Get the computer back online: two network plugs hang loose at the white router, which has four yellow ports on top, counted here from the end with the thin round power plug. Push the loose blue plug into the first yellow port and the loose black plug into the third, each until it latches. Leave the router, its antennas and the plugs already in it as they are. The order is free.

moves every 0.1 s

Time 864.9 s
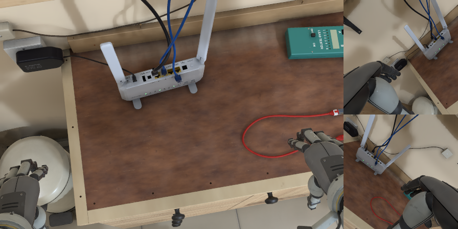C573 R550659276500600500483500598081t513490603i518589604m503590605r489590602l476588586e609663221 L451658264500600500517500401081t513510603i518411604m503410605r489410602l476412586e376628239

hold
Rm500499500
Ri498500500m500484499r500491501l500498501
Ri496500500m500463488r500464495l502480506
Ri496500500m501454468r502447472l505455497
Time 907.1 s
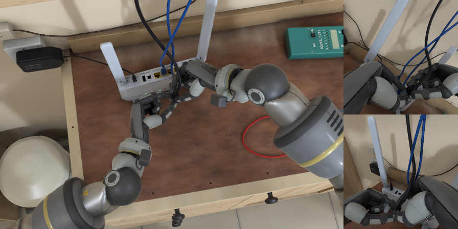C573 R501696321443577471456501590003t509528604i514548605m506538552r491536547l482535543e588677254 L498701319581520556557500418000t513471604i514453605m506464561r492466554l482467549e411713237

Rt502512497i502489496 Lt503473487m500500497l501500498
Rt500504499i500496499 Lm500500497r499500498l500500498
Rt499500500i499500500 Lm500500497r499500498l500500498
Rt499500500i500501500 Lr500500498l500500498
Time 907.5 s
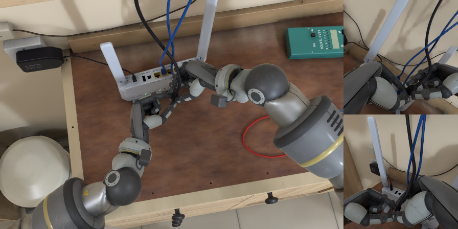C573 R501696321443577471456501590005t509526605i513550606m506538552r491536547l482535543e588677254 L498701319581520556557500418000t513471604i513453605m506463557r491466551l482467546e411713237

Rt500500499 Lm500500497r500500498l500500498
Rt500499499i500501499
Rt500497499i500503499 Lm500500498r500499498l500499498
Rt501493500i499508499m500499502r500499502l500499502
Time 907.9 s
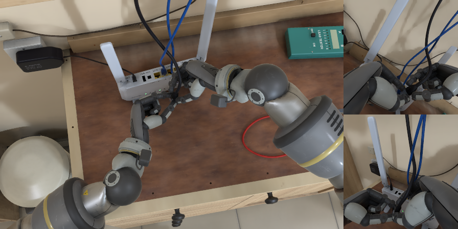C573 R501696321443577471456501590008t509524604i514552605m506538552r491536547l482535543e588677254 L498701319581520556557500418000t513470604i513453605m506463555r492465549l482466544e411713237

Rt502493500i499509500m500500504r500498503l500499503 Lm500499498r500499498
Rt503496501m500500505r500498505l501498505
Rm499500505
Rm499500505l500500502
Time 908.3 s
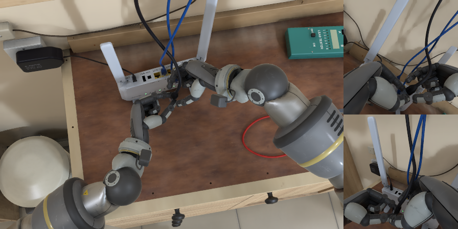C573 R501696321443577471456501590017t512519605i513560605m505537558r491534552l482533548e587677254 L498701319581520556557500418000t513470604i513453605m506462553r492465547l482466543e411713237

Rt501500500m500499504r500500502l500500501 L500501500500498500500
R499499500501502497500m500499503l500500501 L500501499501493500500e510505498
R499499500502505493500r500500502l500500501 L501500499502488499500
R499498499502506491500m500500501r500500502l500500501 L502500498502485499500
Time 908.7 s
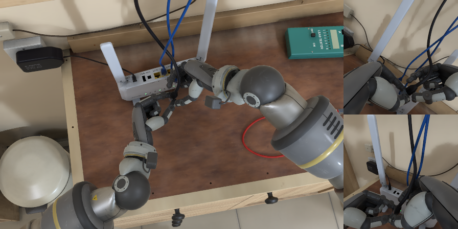C573 R501696321447581475460502592017t512519605i513560605m505536562r491534554l482533549e588676255 L498701319573519565566501425000t512470604i513453605m506462553r492465547l482466543e415715236

R499498499502506491500 L502501498502485499500
R499498500502506491500l501500501 L501501499502485499500e525507496
R498499500502506491500 L501501499502485499500
R498498500502506491500i500499500 L502500499502484498500
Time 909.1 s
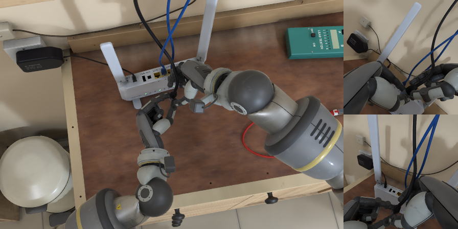C573 R500695321456588482469504595017t512519605i513560605m505536562r491534555l482533550e587673257 L498701319557516580581502442000t512470604i513452605m506462553r492465547l482466543e426719234

R498498499502505491500 L502501499502484498500e526503499
R498499500501505491500 L502501499502485499500e521497505
R498499500502506491500 L501500500502485499500e518492510
R498500500502506491500i500499501 L502500499502485499500e518489512
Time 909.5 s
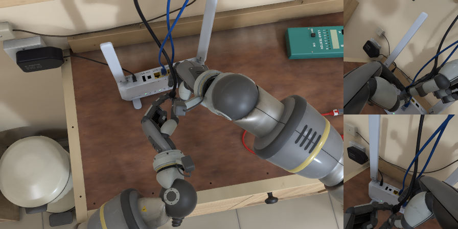C573 R500695321467593487477505597017t512519605i513560605m505536562r491534555l482533550e584672260 L498701319538512592592502461000t512470604i513452606m506462553r492465547l482466543e435718236

R498500499502505492500 L502500499502484499500e519488512
R498500499502505491500 L502501500502484499500e520487512
R498500500502506491500 L502500500502485499500e520486512
R498500500502506491500 L502500500502485499500e521485511
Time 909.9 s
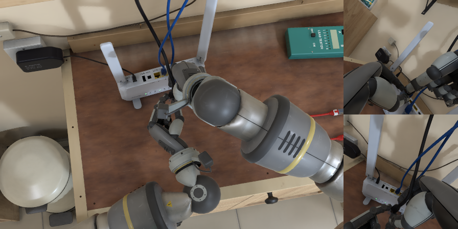C573 R500695321478597492486505599016t512519605i513559606m505536562r491534555l482533550e581671263 L498701319517508598599501483000t511470603i513452606m506462553r492465547l482466543e443713241

R498500499501505492500i500500499 L501500500502486498500e521485509
R499500499501503495500 L501500500501491499500
hold
Lt506475488i506529484r500499499l500499499
hold
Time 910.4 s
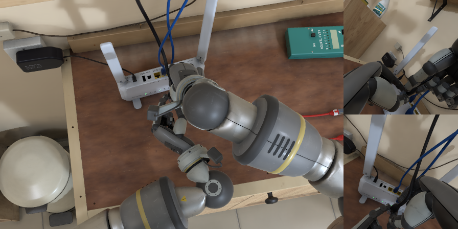C573 R499695321483598494490504599016t512519605i513559605m505537562r491534555l482533550e579670265 L498701319506507600600500494000t511470603i513452606m506462553r492465547l482465543e449709243

Rt500502500i500499500
R500501500499499502500t500501500i500499500
R500503500499497506500t501509498i501493498m500500499r500500499
R500504500499497507500t500501500i500499500m500500501r501500500
